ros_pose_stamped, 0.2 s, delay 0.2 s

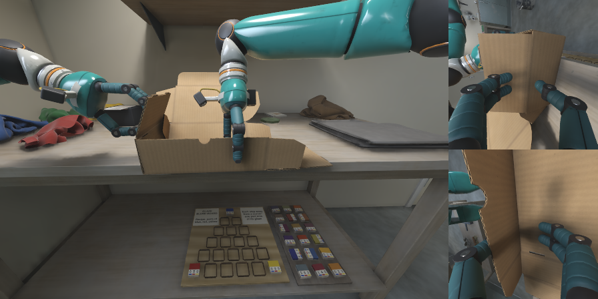R 480 -37 831, -38 -1 -92, 92 2 -38, 52, tips 0 -37 145, 12 33 146, -12 33 146. L 532 162 893, 2 -89 -46, -1 46 -89, 37, tips 0 28 146, 12 -26 146, -12 -27 146. Base. Camera 190 -4 965, 92 -3 -39, -4 -100 0
right_pose: {position: {x: 0.4802, y: -0.0368, z: 0.8306}, orientation: {x: -0.685, y: -0.702, z: 0.140, w: 0.136}}
right_gripper: {position: 0.0525}
right_thumb: {thumb_x: 0.0000, thumb_y: -0.0365, thumb_z: 0.1453}
right_index: {index_x: 0.0115, index_y: 0.0331, index_z: 0.1462}
right_middle: {middle_x: -0.0115, middle_y: 0.0330, middle_z: 0.1462}
left_pose: {position: {x: 0.5316, y: 0.1619, z: 0.8931}, orientation: {x: -0.010, y: 0.855, z: -0.519, w: 0.007}}
left_gripper: {position: 0.0375}
left_thumb: {thumb_x: 0.0000, thumb_y: 0.0283, thumb_z: 0.1455}
left_index: {index_x: 0.0115, index_y: -0.0258, index_z: 0.1464}
left_middle: {middle_x: -0.0115, middle_y: -0.0268, middle_z: 0.1462}
base: {forward: 0.0000, left: 0.0000, turn_left: 0.000}

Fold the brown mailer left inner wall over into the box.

right_pose: {position: {x: 0.4789, y: -0.0352, z: 0.8250}, orientation: {x: -0.679, y: -0.702, z: 0.155, w: 0.152}}
right_gripper: {position: 0.0572}
right_thumb: {thumb_x: 0.0000, thumb_y: -0.0347, thumb_z: 0.1452}
right_index: {index_x: 0.0115, index_y: 0.0389, index_z: 0.1481}
right_middle: {middle_x: -0.0115, middle_y: 0.0404, middle_z: 0.1478}
left_pose: {position: {x: 0.5344, y: 0.1497, z: 0.8885}, orientation: {x: -0.012, y: 0.931, z: -0.365, w: 0.005}}
left_gripper: {position: 0.0390}
left_thumb: {thumb_x: 0.0000, thumb_y: 0.0285, thumb_z: 0.1456}
left_index: {index_x: 0.0115, index_y: -0.0275, index_z: 0.1470}
left_middle: {middle_x: -0.0115, middle_y: -0.0277, middle_z: 0.1466}
